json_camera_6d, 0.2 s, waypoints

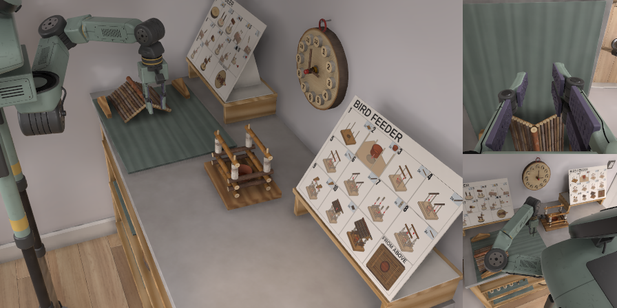R -242 -159 1657, -1 82 58, -92 22 -33, 32. Base. Camera 982, 1 -82 -57
{"arm": {"position": [-0.242, -0.159, 1.657], "rotation": [0.399, 0.532, -0.747, -0.917, 0.224, -0.330], "gripper": 0.032}, "base": [0.000, 0.000, 0.000]}

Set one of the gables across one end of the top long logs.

{"arm": {"position": [-0.282, -0.172, 1.695], "rotation": [0.404, 0.532, -0.744, -0.915, 0.225, -0.335], "gripper": 0.032}, "base": [0.000, 0.000, 0.000]}
